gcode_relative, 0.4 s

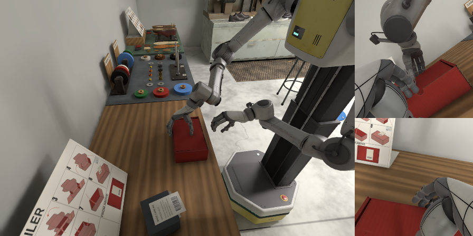R 638 55 89, 0 43 -90, 98 -20 -9, 87, tips 10 1 134, 25 104 135, 6 104 135, -11 105 131. L 446 50 95, 53 -1 -85, -85 2 -53, 46, tips 13 -19 134, 24 -82 135, 6 -82 135, -12 -82 131. Base. Camera 718 653 715, -8 -75 -65, -99 13 -2

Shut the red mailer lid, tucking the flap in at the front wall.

T1 G91 G1 X5.3 Y-11.5 Z30.7 A-0.4 B-1.9 C3.3 S66.2
T1 M100 (thumb) 3.2 14.6 0.7
T1 M100 (index) 0.0 -11.5 0.1
T1 M100 (middle) 0.0 -11.9 0.1
T1 M100 (ring) 0.0 -0.1 0.9
T2 G91 G1 X0.1 Y61.6 Z6.8 A0.4 B-1.5 C0.5 S35.7
T2 M100 (thumb) 1.1 -3.9 1.0
T2 M100 (index) 0.1 5.5 0.1
T2 M100 (middle) 0.0 7.2 -0.1
T2 M100 (ring) 0.0 6.1 0.0
